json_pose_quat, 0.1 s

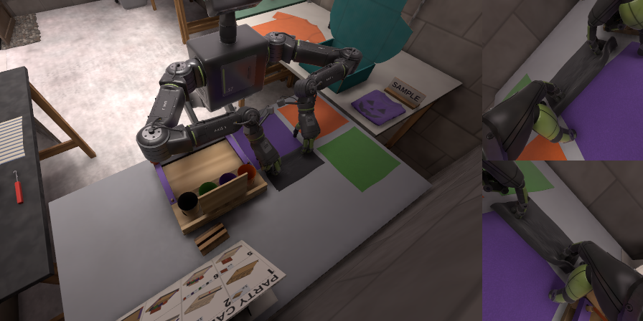R 428 -76 17, -5 0 -100, 97 24 -5, 70, tips 15 4 124, 23 89 126, 6 90 125, -10 40 66, -22 39 59. L 415 106 17, -5 0 -100, -97 24 5, 70, tips 15 -4 124, 24 -89 126, 7 -89 125, -10 -40 66, -21 -39 60. Base. Camera 758 -413 725, -47 31 -83, 53 85 1
{"right": {"position": [0.428, -0.076, 0.017], "rotation": [0.019, -0.618, -0.786, 0.014], "gripper": 0.070, "thumb": [0.015, 0.004, 0.124], "index": [0.023, 0.089, 0.126], "middle": [0.006, 0.090, 0.125], "ring": [-0.010, 0.040, 0.066], "little": [-0.022, 0.039, 0.059]}, "left": {"position": [0.415, 0.106, 0.017], "rotation": [0.020, 0.615, -0.788, -0.014], "gripper": 0.070, "thumb": [0.015, -0.004, 0.124], "index": [0.024, -0.089, 0.126], "middle": [0.007, -0.089, 0.125], "ring": [-0.010, -0.040, 0.066], "little": [-0.021, -0.039, 0.060]}, "base": [0.000, 0.000, 0.000]}

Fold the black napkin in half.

{"right": {"position": [0.428, -0.076, 0.019], "rotation": [0.020, -0.618, -0.786, 0.014], "gripper": 0.064, "thumb": [0.015, 0.010, 0.124], "index": [0.023, 0.084, 0.126], "middle": [0.006, 0.085, 0.126]}, "left": {"position": [0.414, 0.105, 0.019], "rotation": [0.021, 0.615, -0.788, -0.015], "thumb": [0.015, -0.005, 0.124], "index": [0.024, -0.089, 0.125], "ring": [-0.010, -0.041, 0.066]}}
